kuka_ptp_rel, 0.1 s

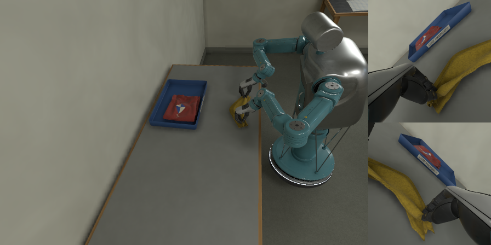R joints 99 12 -90 116 47 -102 103, 485 9 30, 0 0 -100, 100 -7 0, 0, tips 16 39 126, 22 51 126, 7 51 125. L joints 104 63 -96 135 48 -80 84, 494 237 30, 0 0 -100, -99 -11 0, 0, tips 14 -37 125, 22 -49 125, 4 -48 125. Torso joints 161. Base. Camera 509 1142 962, 25 -65 -72, -97 -23 -12

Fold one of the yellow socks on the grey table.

R: PTP_REL {A1 -0.32, A2 -0.15, A3 -0.33, A4 0.03, A5 -0.39, A6 0.04, A7 0.29}
R: GRIP(0.2)
L: PTP_REL {A1 -0.41, A2 0.13, A3 -0.22, A4 0.15, A5 -0.59, A6 0.16, A7 0.22}
